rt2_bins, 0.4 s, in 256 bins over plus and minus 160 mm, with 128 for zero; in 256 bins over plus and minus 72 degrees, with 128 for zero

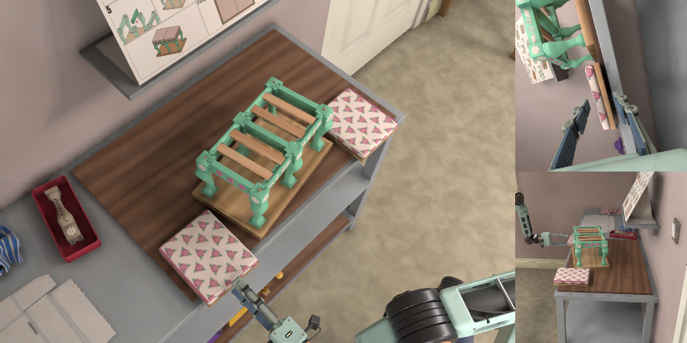R 601 314 807, 98 -20 1, 1 0 -100, 53. Base. Camera 373 614 1966, 28 -44 -85, -82 -57 2

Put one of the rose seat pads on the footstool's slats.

0 134 127 127 128 128 128 157 128 128 128
